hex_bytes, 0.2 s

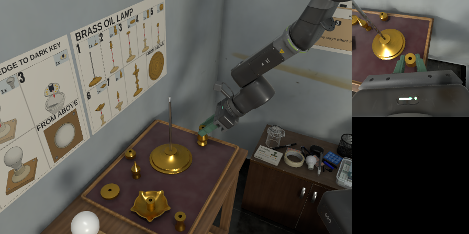R 89 616 770, -66 74 14, 22 0 98, 27. Camera 693, 0 59 81, 100 0 0

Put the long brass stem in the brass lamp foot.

93C7E86C68287FD7B9FFF
